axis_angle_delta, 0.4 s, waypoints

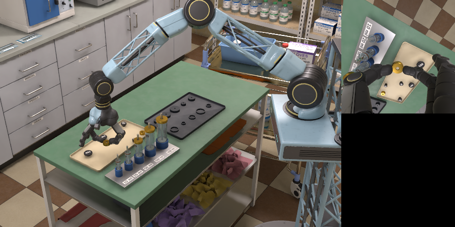R 852 30 128, 1 -1 -100, 99 -16 1, 23, tips 0 -25 158, 30 96 176, 0 21 160, -30 97 175. Camera 465 1643 1300, 6 -84 -53, -100 -7 0

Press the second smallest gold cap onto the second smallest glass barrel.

position: -7.6 1.9 5.3; rotation: 0.01 0.02 -1.00 19.6; gripper: 0.8; thumb: 0.0 0.7 -0.3; index: 0.0 -0.1 0.0; middle: 0.0 -1.0 -0.5; ring: 0.0 -0.2 0.1
